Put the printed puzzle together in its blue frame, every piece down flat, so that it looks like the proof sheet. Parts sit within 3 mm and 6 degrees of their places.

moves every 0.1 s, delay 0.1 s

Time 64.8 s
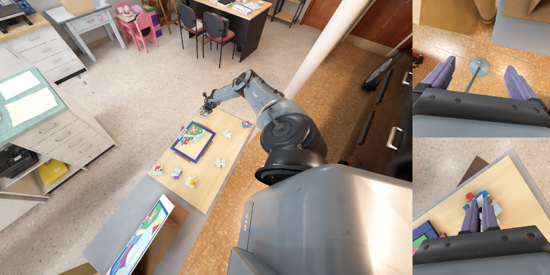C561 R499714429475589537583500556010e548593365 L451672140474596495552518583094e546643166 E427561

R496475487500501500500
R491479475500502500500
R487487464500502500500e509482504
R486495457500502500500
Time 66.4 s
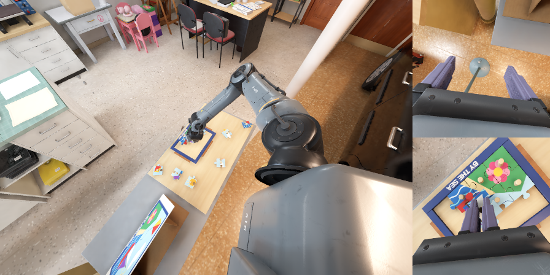C561 R477707364479589540589500546010e540592365 L451672140474596495552518583094e546643165 E427561

R498510495500500500500
hold
hold
R500500500
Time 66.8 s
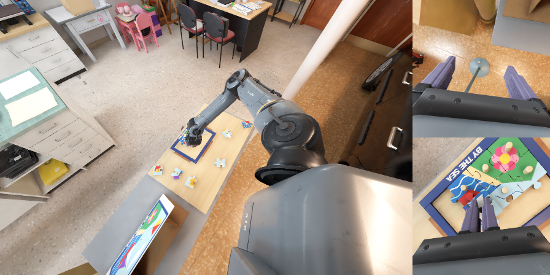C561 R476710361480589540589500545010e538594364 L451672140474596495552518583094e546643165 E427561

hold
R500501500
R500504500
R501506499
R501506499
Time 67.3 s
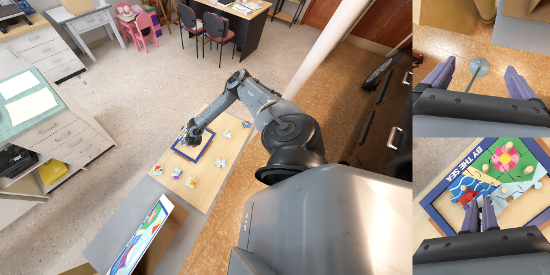C561 R476711361480589540589500545010e538595364 L451672140474596495552518583094e546643165 E427561

R500506500
R499506500
R500506500
R500504500
